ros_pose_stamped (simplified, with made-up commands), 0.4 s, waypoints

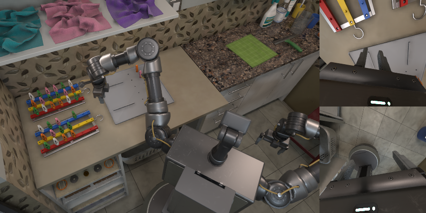R 386 -245 882, 0 0 -100, 0 -100 0, 110. L 164 653 962, -1 0 -100, 90 44 -1, 30. Base. Camera -390 67 1977, 53 23 -81, 47 -88 6
right_pose: {position: {x: 0.3864, y: -0.2448, z: 0.8815}, orientation: {x: -1.000, y: 0.000, z: 0.000, w: 0.000}}
right_gripper: {position: 0.1100}
left_pose: {position: {x: 0.1645, y: 0.6530, z: 0.9625}, orientation: {x: -0.528, y: -0.850, z: 0.002, w: 0.003}}
left_gripper: {position: 0.0300}
base: {forward: 0.0000, left: 0.0000, turn_left: 0.000}

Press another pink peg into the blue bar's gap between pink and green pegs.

right_pose: {position: {x: 0.3868, y: -0.2443, z: 0.8817}, orientation: {x: -1.000, y: 0.000, z: 0.000, w: 0.000}}
left_pose: {position: {x: 0.3198, y: 0.6378, z: 0.9564}, orientation: {x: -0.696, y: -0.718, z: 0.002, w: -0.001}}
